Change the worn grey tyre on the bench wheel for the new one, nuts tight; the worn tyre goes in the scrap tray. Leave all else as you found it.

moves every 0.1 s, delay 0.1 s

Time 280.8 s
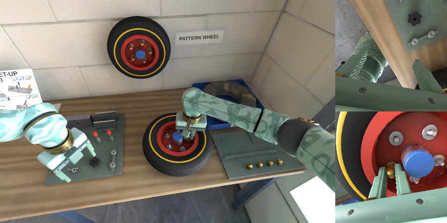C547 R526646344500600500401500511017e583580301 L435623305500600500552500585087e381539266 E491547

R500500500500502500492
R500500500500510500492
R500500500500520500492
R500500500501536500500
R500500500501551500500
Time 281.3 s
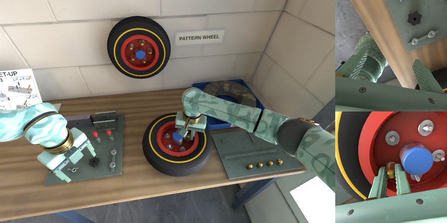C547 R526646344500600500409500542016e583580301 L436623305500600500552500585087e381539266 E491547

R500500500500558500500
R500500500500559500500
R500500500501559500500
R500500500501559500500
R501500499500559500500
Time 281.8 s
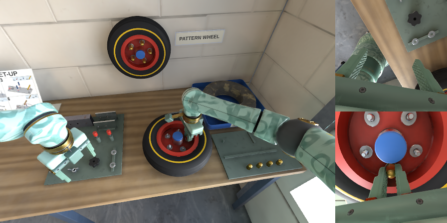C547 R526647344500600500487500599016e582580300 L436623305500600500552500585087e381539266 E491547

R501500499501558500500
R501500499501558500500
R500500499501559501500
R500500499501559501500
R500500499500559500500e501498501
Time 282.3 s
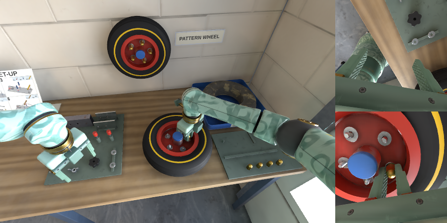C547 R526647345500600500589500546016e582580300 L436623305500600500552500585087e381539266 E491547

R500500499500558500500
R500500498500558500500
R500500498501559500500
R500500498501556500500
R500500498500543500500
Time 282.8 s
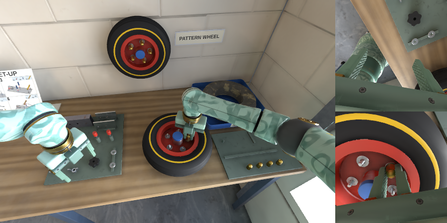C547 R526646344500600500581500441016e582580300 L436623304500600500552500585087e381539266 E491547

R500500499500529501500
R499500499500522501500
R499500499500520500500
R499500499500518500500
R499500499500515500500
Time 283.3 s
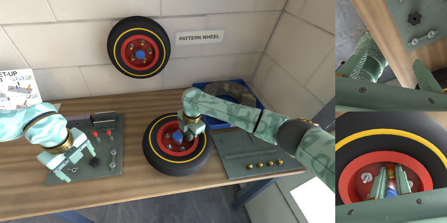C547 R526647345500600500550500414016e582580300 L435623305500600500552500586087e381539266 E491547

R499500499500511500500
R499500499500509500500
hold
hold
R499500499500502500510
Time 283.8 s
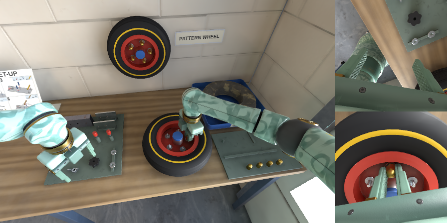C547 R526647344501600500537500407016e582580300 L435623305500600500552500585087e381539266 E491547

hold
hold
hold
R501498500
R500490500500500501500
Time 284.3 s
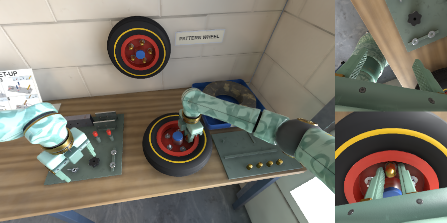C547 R526646344501600500535499406026e582580300 L436623305500600500552500585087e381539266 E491547

R500479499500497501500
R504470498500485501500
R511467496500471500500
R529478489500461500500
R546492481500456500500
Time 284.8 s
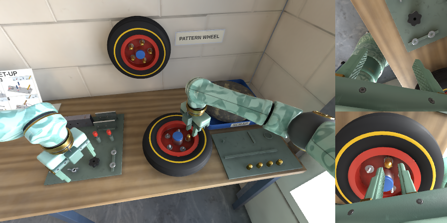C547 R532633342499600500568501427026e592574300 L436623305500600500552500586087e381539266 E491547

R557501477499454500500
R560504476499452499500
R560505475499452499500
R560505475499452499500
R561505476499452499500
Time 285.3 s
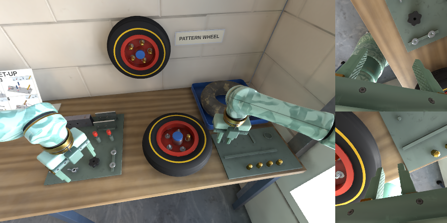C547 R564635329499600500600501507026e619570283 L436623305500600500552500586087e381539266 E491547

R560506477499452499500
R552514479499453499500
R542524483500455499503
R525533490500463500500
R510538496499472500500
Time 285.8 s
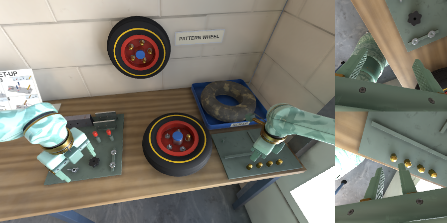C547 R588645319500600500561500579029e631563268 L435623305500600500552500586087e381539267 E491547

R502532499500481499500
R500521500501488499500
R500510499500494500500
R500503499500498500500
hold
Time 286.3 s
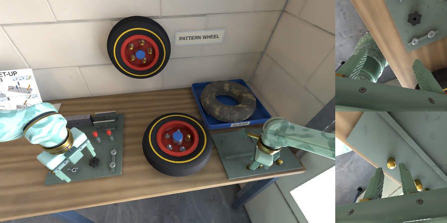C547 R589656319500600499544500590029e629569268 L435623305500600500552500585087e381539266 E491547

hold
R499508501500499500500
R499517501500498500500
R500518500500498500500
R500515500
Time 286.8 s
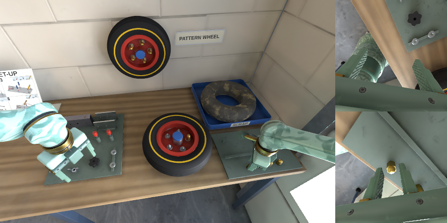C547 R589661319500600499541500591029e627572268 L436623305500600500552500585087e381539266 E491547

R500509500
hold
hold
R500499499500500500483
hold
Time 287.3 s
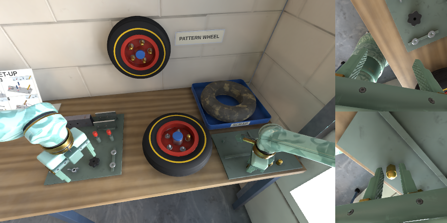C547 R589664319501600499541500591016e626573269 L436623305500600500552500585087e381539266 E491547

hold
hold
R500499500500500500495
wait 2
R500490500
R500479500501498500500
R500466500500490500500
R499455500500480500500
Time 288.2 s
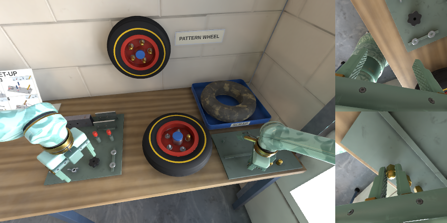C547 R589657319501600500538500592017e629568268 L435623305500600500552500585087e381539266 E491547

R493449502500469500500
R485450504499461500500
R470464509499457500500
R455481515499455500500
R445492518499453499500
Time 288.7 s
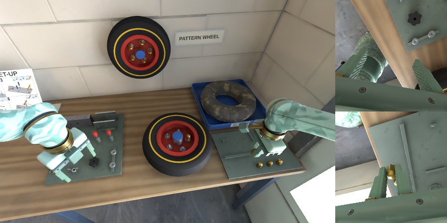C547 R576634324500600500464500593017e627565274 L435623305500600500552500585087e381539267 E491547

R442497519500454500500
R441498520500454500500
R441498519500455500500
R441498519501455500500
R441499519501454501500
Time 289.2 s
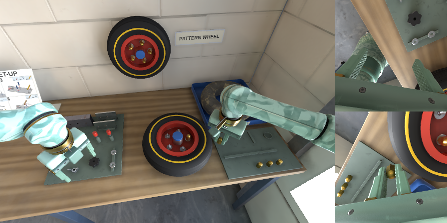C547 R544633334501600500405501531017e603576293 L436623305500600500552500585087e381539266 E491547

R441499519500454501500
R441499519500455500500
R442499519501455500500
R445500518501456501500
R456506514500457501500
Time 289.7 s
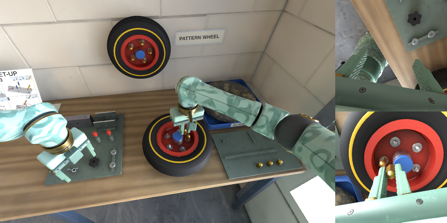C547 R515633344501600500411500454017e572578304 L436623305500600500552500585087e381539266 E491547

R470513510500460501500
R485518505501468501500
R496518501501478501500
R501511500500489501500
R502503500500497500500
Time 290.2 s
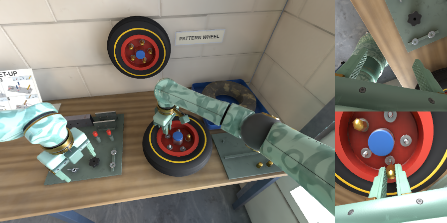C547 R503640348500600500453500412017e561579304 L436623305500600500552500585087e381539266 E491547

hold
hold
hold
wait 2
R501500499
hold
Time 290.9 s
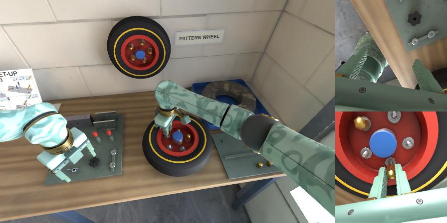C547 R504641348500600500453500412017e561579303 L436623305500600500552500586087e381539266 E491547

hold
R500499500
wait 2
Re503493504
Re505486508
Re505485508
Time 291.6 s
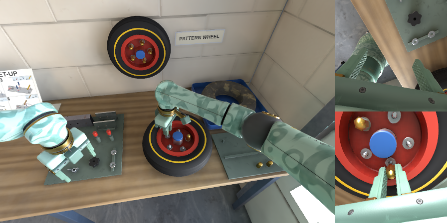C547 R504641348500600500453500412017e562576305 L436623305500600500552500585087e381539266 E491547

hold
hold
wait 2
R501500500
R502501500
R501502499
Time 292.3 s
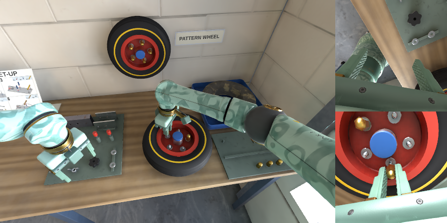C547 R504641348500600500453500412017e563575306 L436623305500600500552500585087e381539266 E491547

R500502499
hold
R500501500
hold
R500501500
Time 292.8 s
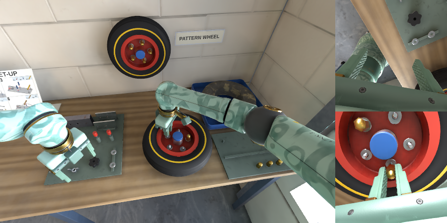C547 R504642348500600500453500412017e562575306 L436623305500600500552500585087e381539266 E491547

R500501499
R500502499
R500503500
R500504500
R500504499
